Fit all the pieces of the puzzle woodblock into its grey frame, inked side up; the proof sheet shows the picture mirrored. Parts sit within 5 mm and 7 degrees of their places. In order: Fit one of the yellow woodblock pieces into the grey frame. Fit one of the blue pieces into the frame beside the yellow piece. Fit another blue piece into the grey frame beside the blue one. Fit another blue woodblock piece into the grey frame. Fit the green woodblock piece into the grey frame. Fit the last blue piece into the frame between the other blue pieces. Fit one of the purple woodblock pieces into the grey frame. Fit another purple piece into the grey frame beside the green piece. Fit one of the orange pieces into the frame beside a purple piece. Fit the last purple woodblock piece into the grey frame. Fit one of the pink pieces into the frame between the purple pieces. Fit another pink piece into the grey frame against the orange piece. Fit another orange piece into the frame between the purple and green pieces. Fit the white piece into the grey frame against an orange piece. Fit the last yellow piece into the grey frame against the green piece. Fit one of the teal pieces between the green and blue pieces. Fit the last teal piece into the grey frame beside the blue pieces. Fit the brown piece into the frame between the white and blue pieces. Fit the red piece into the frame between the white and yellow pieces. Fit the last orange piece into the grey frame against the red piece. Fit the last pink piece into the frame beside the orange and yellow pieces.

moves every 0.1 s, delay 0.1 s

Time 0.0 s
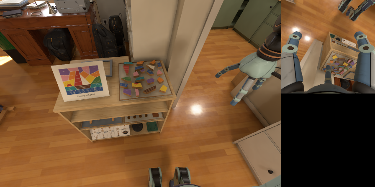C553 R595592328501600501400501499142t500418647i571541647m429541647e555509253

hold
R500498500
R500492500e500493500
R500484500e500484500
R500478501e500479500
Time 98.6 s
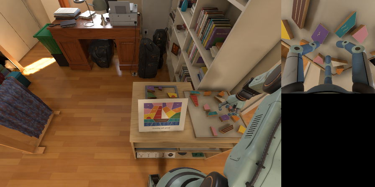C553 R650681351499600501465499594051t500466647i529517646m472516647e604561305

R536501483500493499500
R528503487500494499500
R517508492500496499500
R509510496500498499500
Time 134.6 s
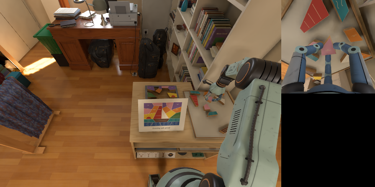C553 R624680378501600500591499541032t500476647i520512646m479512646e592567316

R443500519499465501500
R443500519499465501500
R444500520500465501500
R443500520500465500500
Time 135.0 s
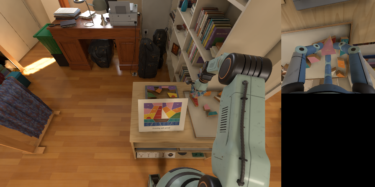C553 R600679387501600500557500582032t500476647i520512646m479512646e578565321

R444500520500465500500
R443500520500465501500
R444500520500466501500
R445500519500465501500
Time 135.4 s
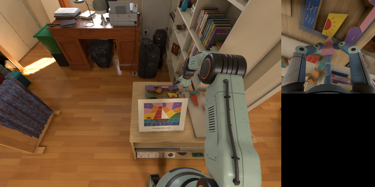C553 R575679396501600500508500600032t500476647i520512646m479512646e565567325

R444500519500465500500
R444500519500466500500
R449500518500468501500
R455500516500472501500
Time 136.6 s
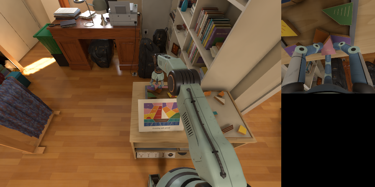C553 R532682411501600500425501567032t500476647i520512646m479512646e541588330

hold
R500502501500500499500t500506498i494496498m506496498
R500504502t500505498i495497498m505497498
R500505501
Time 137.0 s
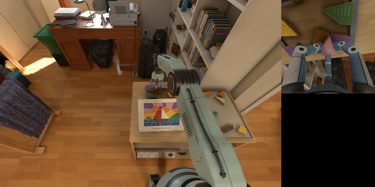C553 R532682411502600500425501567032t500476646i521512646m479512646e541589331

R500505500t500504498i496497498
R500505501i496497499m504497499
R500505501t500504499
R500504500
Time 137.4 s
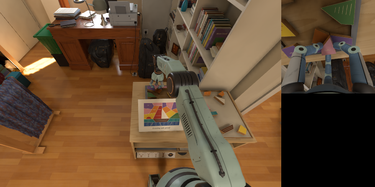C553 R532685411502600500425501567033t500476646i521512647m479513646e541591331

R501504499
hold
R501502500
hold
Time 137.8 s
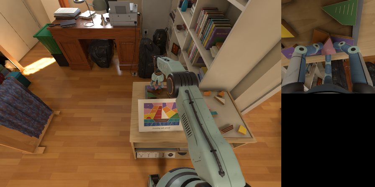C553 R533686411502600500425501567033t500476647i521512647m479513647e541592331

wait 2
Rt500502499i498498499m502498499
Rt500501500i499500500m501500500
Rt500498500i502501500m498501500
Rt500496500i503502500m497502500
hold
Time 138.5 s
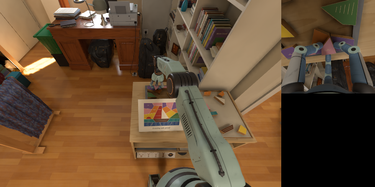C553 R533686411502600500425501567035t500475647i522513647m478513647e541593331

Rt500498500i503501500
Ri501501500
hold
Rm500499500
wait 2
R504492499500501500500t500499500i501500500m499500500
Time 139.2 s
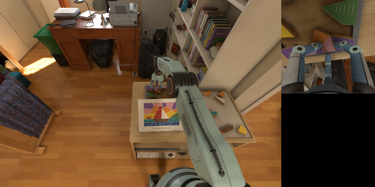C553 R533686411502600500425501567041t500472647i524514647m475514647e541593331

R511484498500504500500m500501500
R525486496500510500500
R539493494500515500500
R551497492500519500500
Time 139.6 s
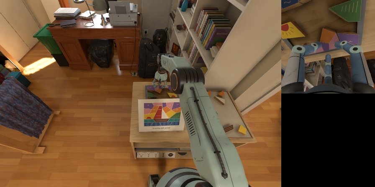C553 R541681410502600500433501574042t500471647i525514647m475515647e544586331

R558498491500522500500
R561500490500524500500
R560500490500523500500
R562500490500524500500
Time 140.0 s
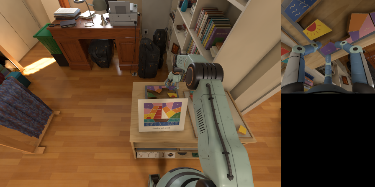C553 R566681406501600500461501592042t500471647i525514647m475515647e557579329

R561500490500523500500
R562500490500524500500
R561500490500524500500
R560500490501523500500
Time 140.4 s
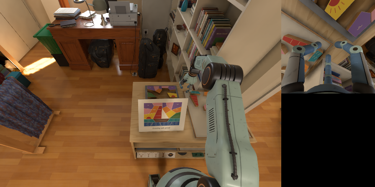C553 R593681401500600500496500600042t500471647i525514647m475515647e571579327

R560501490501523500500
R556501491500521500500
R551501492499519499500
R542500493500516499500
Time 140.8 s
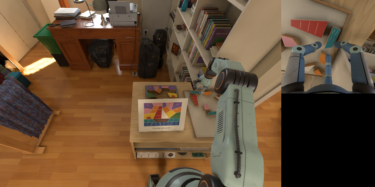C553 R618681397499600500529500596042t500471647i525514647m475515647e585583324

R534501494500513500500
R525503496500510500500
R516507498500506500500
R507505500500503499500
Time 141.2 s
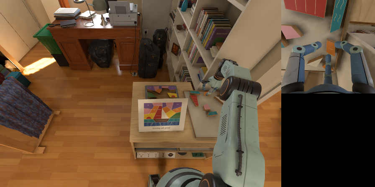C553 R632682394499600500546500589042t500471647i525514647m475515647e593591321

R502502500
hold
hold
hold
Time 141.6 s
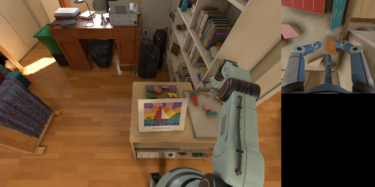C553 R633683394500600500548500588042t500471647i525514647m475515647e594594321

B500496500
B500489500
B500482500
B499476501
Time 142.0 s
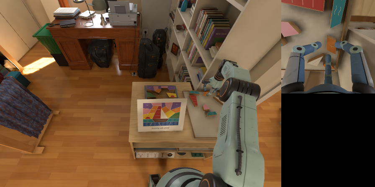C553 R633683394500600500548500588042t500471647i525514647m475515647e594593321

B499472501
B500468501
B500467500
B499468500
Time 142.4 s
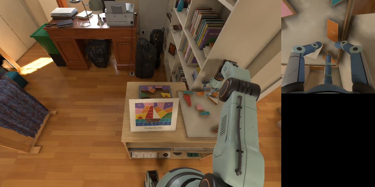C553 R633683394500600500548500588042t500471647i525514647m475515647e592593321

B499471500
B500475501
B500481501
B500487500
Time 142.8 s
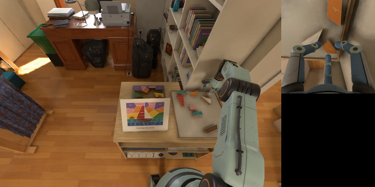C553 R633683394500600500548500588042t500471647i525514647m475515647e593593321

hold
hold
hold
hold
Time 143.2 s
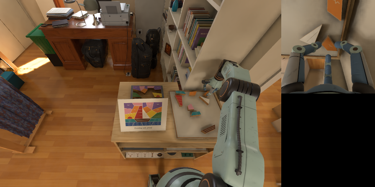C553 R633683394500600500548500588042t500471647i525514647m475515647e594593321

hold
hold
hold
hold
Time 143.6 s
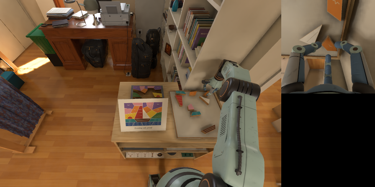C553 R633683394500600500548500588042t500471647i525514647m475515647e594593321

R502503500t500499500m499500500
R503506499
R503508499
R503508500501500500500
